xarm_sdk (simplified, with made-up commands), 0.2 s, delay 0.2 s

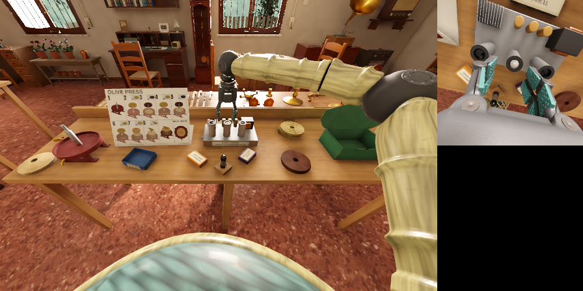R 721 231 177, -1 0 -100, 37 -93 -1, 60. Camera 128 31 562, 68 28 -68, 38 -93 0
arm.set_servo_cartesian([720.6, 231.3, 177.0, -179.6, 0.5, 21.5])
arm.set_gripper_position(454)

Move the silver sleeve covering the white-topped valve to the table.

arm.set_servo_cartesian([728.7, 230.6, 165.5, -179.9, 0.0, 21.8])
